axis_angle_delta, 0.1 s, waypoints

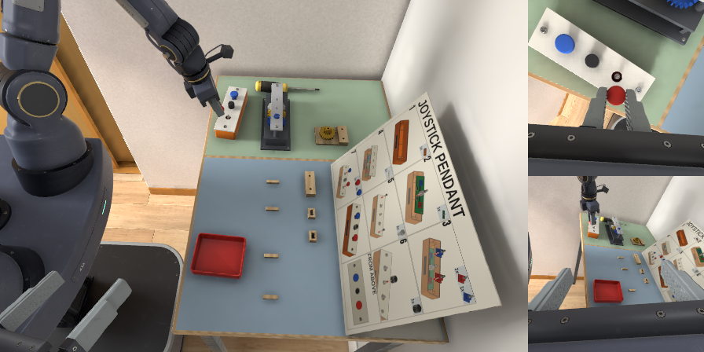R 330 -191 1121, 32 89 -32, 90 -18 40, 110. L 402 367 880, 28 10 -96, 34 -94 0, 22. Base. Camera 543 -302 1524, -1 57 -82, 100 4 1

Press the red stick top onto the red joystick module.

right position: 0.0 0.0 0.0; rotation: 0.26 -0.96 0.06 0.1
left position: 0.6 0.2 -0.1; rotation: -0.88 -0.08 -0.47 0.2; gripper: 0.0
base: 0.0 0.0 0.0
